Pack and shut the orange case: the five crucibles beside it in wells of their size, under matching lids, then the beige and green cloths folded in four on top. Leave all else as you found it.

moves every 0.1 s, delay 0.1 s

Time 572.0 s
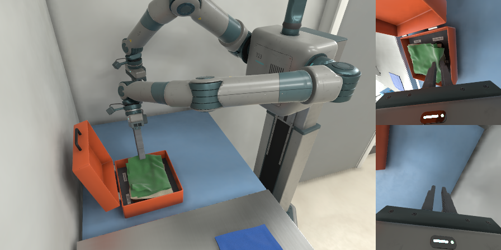C535 R439648506500600500447500585021e494528468 L453667427518586452471551581013e512588416

L499497507501500501500
L499496508
L499495508502500501500
L499494508502500501500
L499493507503500501500
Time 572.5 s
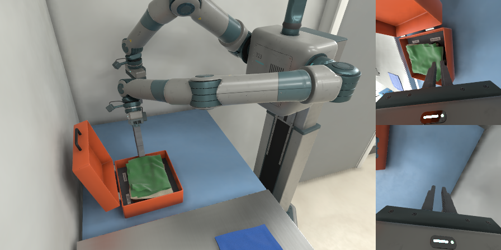C535 R439648506500600500447500585021e494528468 L452666431517586453471550581013e512588419

L499493507504500502500
L499492507505500502500
L500490506505500502500
L502487505506500502500
L503484503508500503500
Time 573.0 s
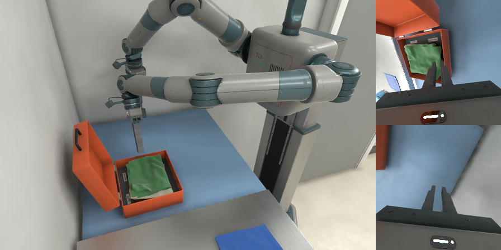C535 R439648506500600500447500585021e494528468 L451664433515589458470545584013e512586418

L505481501509500504500
L506479499510500504500
L506478498510500504500
L507478498511500503500
L506478498511500503500
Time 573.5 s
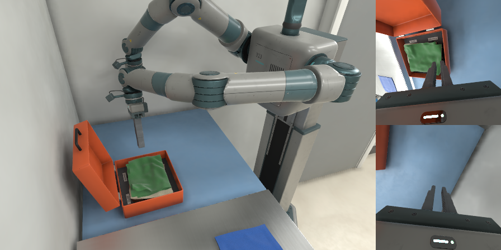C535 R439648506500600500447500585021e494528468 L453657434511594468468533589013e513581407

L506479498510500503500
L505482498508500503500
L505487499506500502500
hold
hold
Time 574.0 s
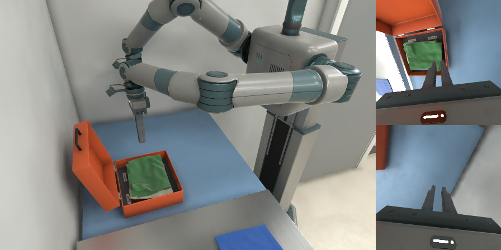C535 R439648506500600500447500585021e494528468 L454650433507598479467522592013e517577396

hold
hold
L501496498500498501500
L501492496501495503503
L500486492501491505500
L499480489502486507503
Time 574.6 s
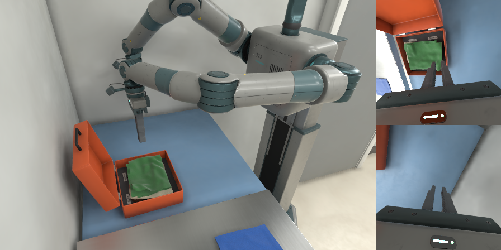C535 R439648506500600500447500585021e494528468 L454649433506598481465520591016e517576394

L498475485502483509500
L498472484503481510500
L498470483503480511500
L497469483503479511504
L497470483502479511500
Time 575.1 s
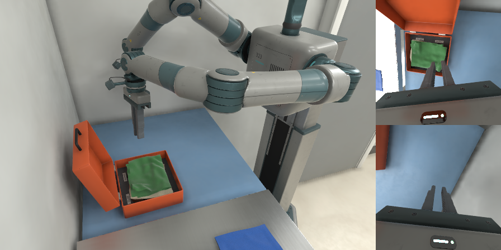C535 R439648506500600500447500585021e494528468 L453639427498599484442512581023e521571387

L496472483502479511500
L495474485501479511500
L493477486500479511500
L492479488499479510500
L491481488498478510503
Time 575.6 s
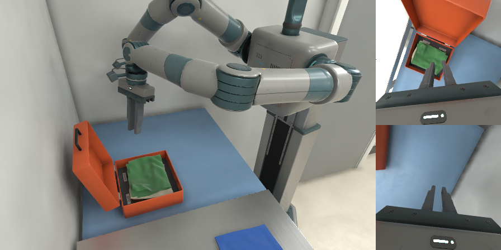C535 R439648506500600500447500585021e494528468 L450629421488598484421500562023e525565380

L490482488498478510500
L491483489498478510500
L491483489498478510500
L491482489498478510500
L491483488498479510500
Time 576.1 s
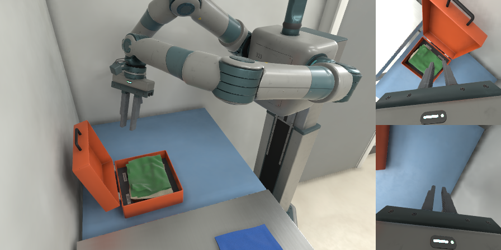C535 R439648506500600500447500585021e494528468 L446623417481596477407490536026e526560380

L491483488498479510500e499489507
L491483488498479510500
L491482489498478510503
L491482489498478510500
L491482489498478510500
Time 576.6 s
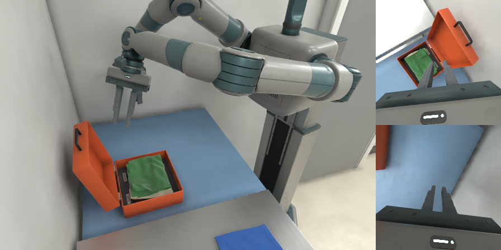C535 R439648506500600500447500585021e494527468 L442617412477592469403478509029e526556382

L492482488498479510500
L492483488498479510500
L491483488498479510500
L490484488498480510500
L485486486498483509500
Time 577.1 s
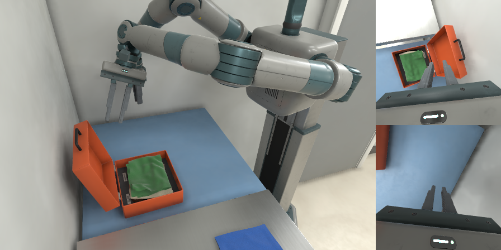C535 R439648506500600500447500585021e494527468 L438610408475588460408466482029e525553386

L479489485498487508500
L471493483498492506500
L465497482499496505500
L462499482499498504500
L463499482
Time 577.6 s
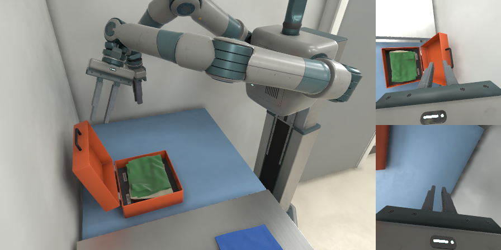C535 R439648506500600500447500585021e494527468 L427607402474585455415458469029e522553394

L470500486498500503500
L478500489
L488499493
hold
hold
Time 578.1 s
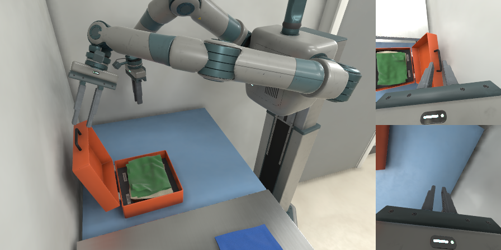C535 R439648506500600500447500585021e494527468 L417607397472584453416455470029e518557404

hold
hold
L501503498500500501497
L499507496500500500494
L497512493
L495517490
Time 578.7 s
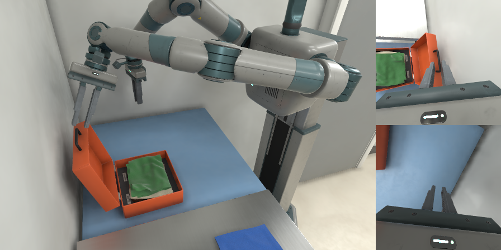C535 R439648506500600500447500585021e494527468 L416608397472584453416455470023e517558404

L495519489
L495518489
L497514491
L498510493
L500505496
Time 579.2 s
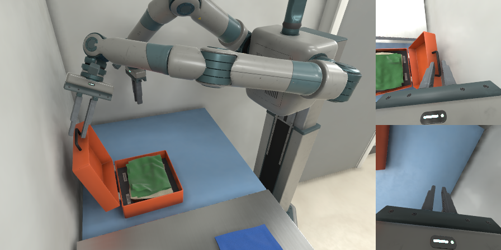C535 R439648506500600500447500585021e494527468 L413615393472584453416455470023e516563406

hold
hold
hold
L502502498500500501497
hold
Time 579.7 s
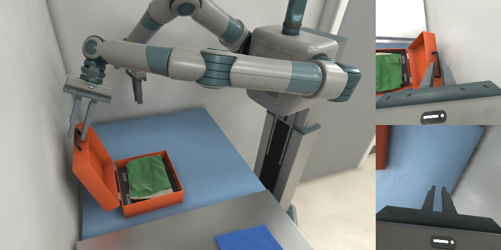C535 R439648506500600500447500585021e494528468 L413616392472584453416455470023e516564406

hold
L502501498500500500497
hold
L502500499500500500497
hold
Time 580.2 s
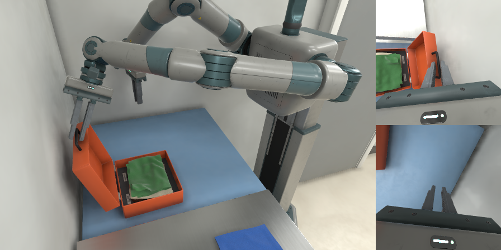C535 R439648506500600500447500585021e494528468 L413617392472584453416455470014e516564405

L502499500500500500497
hold
L503499500500500500497
hold
L503499500500500501497
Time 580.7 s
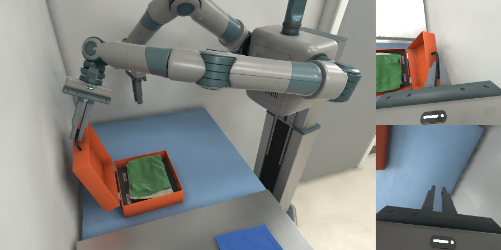C535 R439648506500600500447500585021e494527468 L413617392472584453416455470008e516564406

hold
hold
hold
hold
L506498502
L511496504
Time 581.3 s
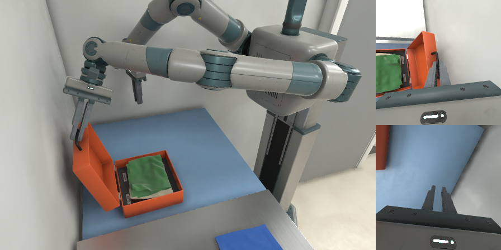C535 R439648506500600500447500585021e494527468 L413617392471584453416455471008e516564405

L519493507500500501500
L527491509500500502500
L534491512500500502500
L538491513500499503500
L540492514500499502500
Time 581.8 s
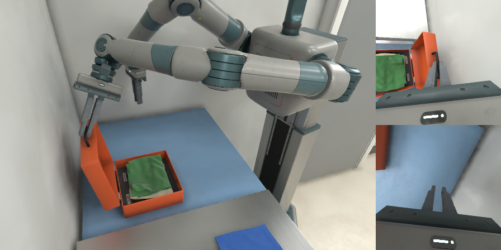C535 R439648506500600500447500585021e494527468 L420614395469582452417452471008e520559395

L540494514500499502500
L540497514500500502500
L540498515500500502500
L540501515500500502500
L540502515500499502500
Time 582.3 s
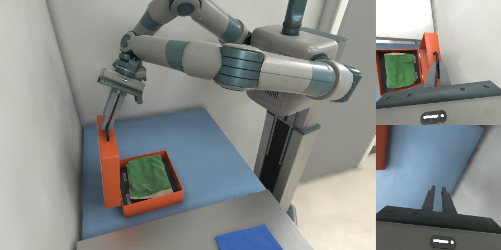C535 R439648506500600500447500585021e494527468 L435613400466580451419448472008e526553383

L539504514500499502500
L538506514500500502500
L538508514500500502500
L538510514500500502500
L538512514499500502500
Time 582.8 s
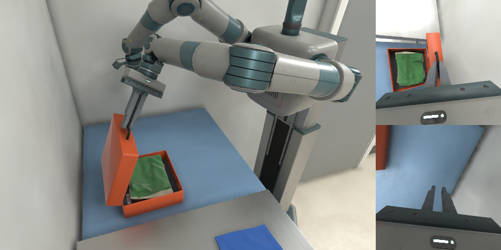C535 R439648506500600500447500585021e494527468 L450615405463578450421445472008e531551376

L537514514499499502500
L536516513499500502500
L535518513500500502500
L534520513
L533522513500500501500
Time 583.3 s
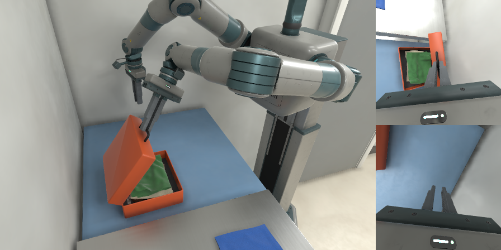C535 R439648506500600500447500585021e494527468 L463622410460576450423442473008e533552373

L532524512
L531525512
L530527511
L528529511e494515503
L527530511e494505507
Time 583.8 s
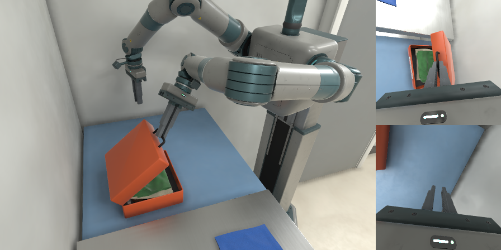C535 R439648506500600500447500585021e494527468 L475632414459576449424441473008e532557372

L525532510e493502511
L523533509
L522534509
L520535508
L518536508
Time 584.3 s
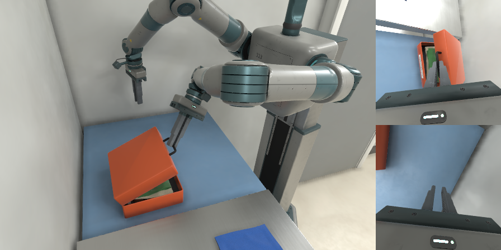C535 R439648506500600500447500585021e494528468 L484644417459576449424441473008e529560375

L516535507
L514534506
L511531505
L509526504
L507521504
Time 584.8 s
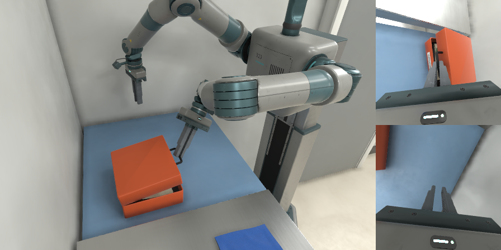C535 R439648506500600500447500585021e495528468 L489658419459576450424441472008e526570377

L506517503
L505515503
L505513503
L504510502
L504507502
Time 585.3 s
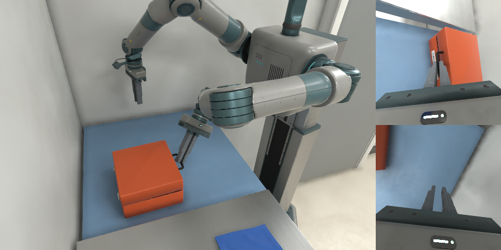C535 R439648506500600500447500585021e495528468 L490665419459576450424441473008e524576378

L503503502
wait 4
L503501502
hold
L503502502
hold
hold
L503503502
hold
hold
hold
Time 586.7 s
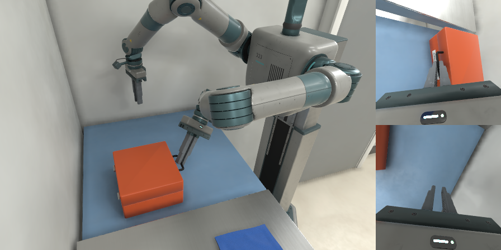C535 R439648506500600500447500585021e494528468 L490666419458575449425440473008e524578378

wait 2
R501499500500500500503
hold
R501499500500500500507 L503503502500500498506
hold
R501499501 L503502502
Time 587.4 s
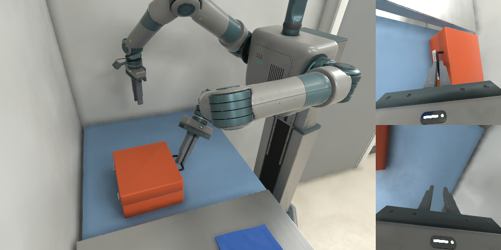C535 R439648506500600500447500585031e494528468 L490667419459576450424441473014e524578378

hold
R501499500500500500510 L502500501500500499504
L502499501
L501498500500500500500
hold
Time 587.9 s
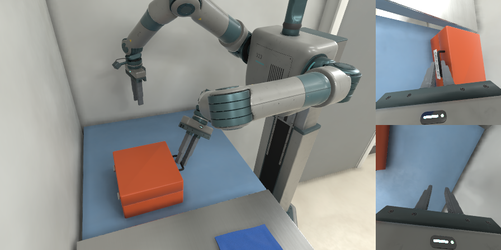C535 R439648506500600500447500585041e494528468 L491667420460576449424442473018e524578379

R502499500500500500509
hold
hold
hold
R501499501500500501509 L502497501
L504494503
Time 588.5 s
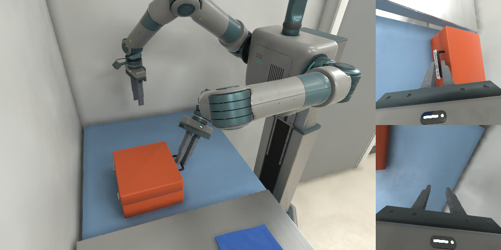C535 R439648506501600500447500585059e494528468 L491667420460576449424441473018e524578379

R501499500500500500508 L506490506e498491505
R501499500500500500500 L508486509e498490505
R501499500500500500503 L510482511500500500505e497483508
L511479511e497474512
L512476509500500500513e498467512
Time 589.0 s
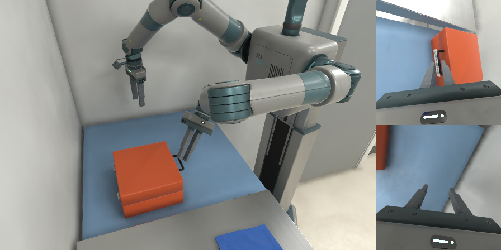C535 R439648506500600500447500585070e494528468 L493663422460576449424442473023e523575380

L512476505e501469507
L512475501500500500512
L511475498
L511474496500500500511
L510474495e509476495
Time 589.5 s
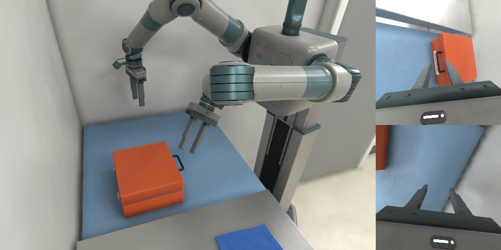C535 R439648506500600500447500585070e494528468 L497653424459576450424441473056e524564383

L511475495500500500510e509473498
L510475496
L509478496500499500504
L507483497
L505489498
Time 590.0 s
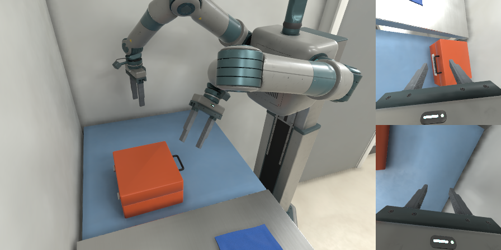C535 R439648506500600500447500585070e494528468 L500644422459576450424441473070e527554381

hold
hold
L502498500
hold
hold
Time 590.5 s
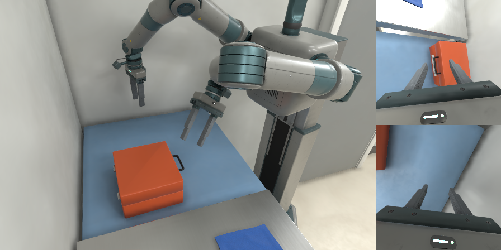C535 R439648506500600500447500585070e494528468 L501642422460576449424441472070e528552381

hold
hold
hold
hold
hold
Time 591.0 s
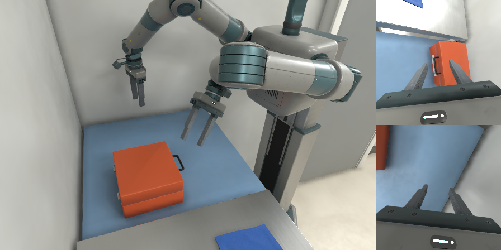C535 R439648506500600500447500585070e494528468 L501642422460576449424441472070e528552381

done
